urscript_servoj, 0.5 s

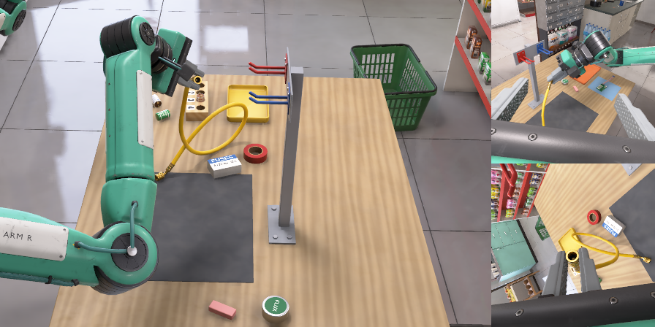R joints 65 -3 -58 101 -147 89 118, 577 202 334, 56 48 -68, -38 -58 -72, 15. L joints 19 64 43 118 -52 89 -20, 383 407 558, 46 -83 -31, -88 -46 -9, 110. Torso joints 695. Camera 522 -980 1062, 11 78 -62, 99 -11 3
servoj([1.1316, -0.0558, -1.0193, 1.7580, -2.5638, 1.5505, 2.0524]) # right
rq_move(220) # right
servoj([0.3296, 1.1242, 0.7438, 2.0545, -0.9076, 1.5495, -0.3518]) # left
rq_move(0) # left
set_torso([0.695])

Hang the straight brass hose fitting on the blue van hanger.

servoj([1.1315, -0.0233, -0.9661, 1.8250, -2.4641, 1.5914, 2.0212]) # right
rq_move(254) # right
servoj([0.3299, 1.1249, 0.7435, 2.0558, -0.9075, 1.5486, -0.3507]) # left
